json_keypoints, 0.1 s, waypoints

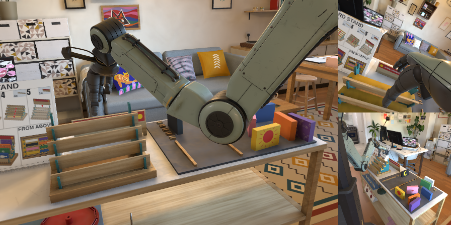R 685 -230 214, 21 1 -98, 43 -90 8, 98, tips 19 -4 149, 31 114 150, 8 112 150, -13 49 80. Base. Camera 277 491 469, 21 -91 -35, -98 -22 -4
{"arm": {"points": [660.2, -231.0, 331.0, 659.7, -176.7, 208.8, 710.6, -282.9, 218.5], "thumb": [19.3, -4.0, 148.5], "index": [30.6, 114.2, 150.5], "middle": [7.7, 112.2, 149.9], "ring": [-13.3, 48.8, 79.7]}, "base": [0.0, 0.0, 0.000]}

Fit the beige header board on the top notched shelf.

{"arm": {"points": [684.0, -294.4, 329.0, 675.9, -249.9, 207.2, 722.6, -337.6, 212.7], "thumb": [19.3, 2.0, 148.5], "index": [30.6, 100.8, 150.2], "middle": [7.7, 97.7, 149.9], "ring": [-13.3, 48.8, 79.8]}, "base": [0.3, 0.0, -0.001]}
